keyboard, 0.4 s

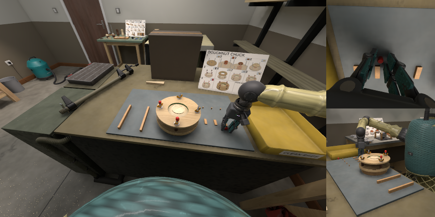R 349 480 363, -1 100 1, -92 -1 39, 27. Camera 516, 0 69 73, 100 0 0

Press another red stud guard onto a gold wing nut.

> f2 x22
